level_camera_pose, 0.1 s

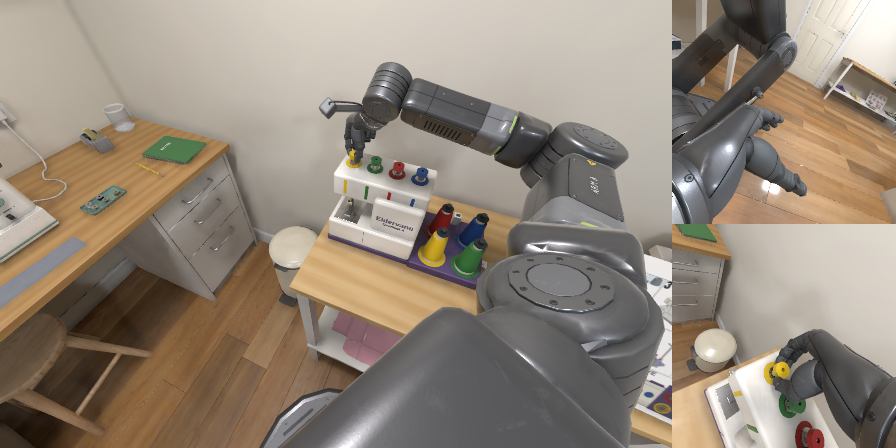R 52 396 568, 0 100 0, -22 0 98, 18, tips 15 31 124, 24 65 125, 6 64 125, -9 41 57, -21 41 52. L -219 879 -345, 12 47 -88, -99 3 -12, 96, tips 15 12 123, 21 -106 124, 4 -106 125, -13 -107 122, -28 -104 102. Base. Head -37 49. Camera 1419, 1 76 65, 100 -1 0
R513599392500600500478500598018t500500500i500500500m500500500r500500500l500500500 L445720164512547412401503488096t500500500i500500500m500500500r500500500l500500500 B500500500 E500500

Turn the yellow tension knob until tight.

R513599392500600500519500598003t504527490i497484495m500486494r499500500
